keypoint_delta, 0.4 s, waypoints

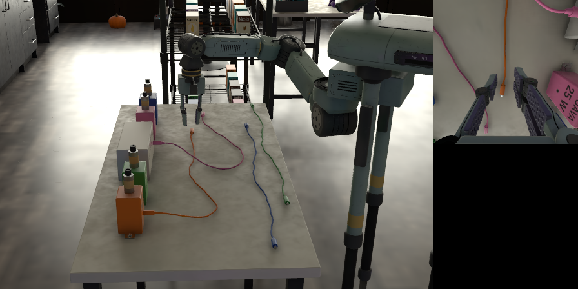R -83 716 1853, -2 100 1, -99 -2 -13, 29. Base. Camera 793, 0 40 92, 100 0 0

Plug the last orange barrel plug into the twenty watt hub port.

R502502544504499496503500507 B500500500
